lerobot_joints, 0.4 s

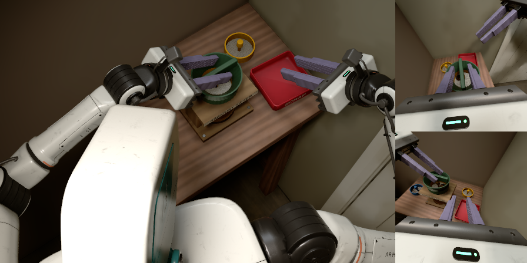R joints -30 49 57 125 -91 74 -22, 407 -429 1024, 74 32 -59, 40 -92 0, 33. L joints 67 -4 -68 81 -116 52 -2, 471 -282 1008, 18 -81 -56, -98 -22 0, 40. Torso joints 365. Base. Camera -73 -21 2045, 37 -15 -92, -36 -93 0
{"right_j1.pos": -30.4, "right_j2.pos": 48.9, "right_j3.pos": 57.3, "right_j4.pos": 124.7, "right_j5.pos": -90.7, "right_j6.pos": 73.6, "right_j7.pos": -22.1, "right_grip.pos": 26, "left_j1.pos": 66.5, "left_j2.pos": -3.9, "left_j3.pos": -68.2, "left_j4.pos": 80.8, "left_j5.pos": -116.5, "left_j6.pos": 51.6, "left_j7.pos": -1.9, "left_grip.pos": 31, "t1.pos": 365.5, "forward.pos": 0.0, "left.pos": 0.0, "turn_left.pos": 0.0}

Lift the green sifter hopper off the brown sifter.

{"right_j1.pos": -30.4, "right_j2.pos": 48.9, "right_j3.pos": 57.3, "right_j4.pos": 124.7, "right_j5.pos": -90.7, "right_j6.pos": 73.6, "right_j7.pos": -22.1, "right_grip.pos": 26, "left_j1.pos": 66.5, "left_j2.pos": -3.9, "left_j3.pos": -68.2, "left_j4.pos": 80.8, "left_j5.pos": -116.5, "left_j6.pos": 51.6, "left_j7.pos": -1.8, "left_grip.pos": 2, "t1.pos": 365.5, "forward.pos": 0.0, "left.pos": 0.1, "turn_left.pos": 0.0}
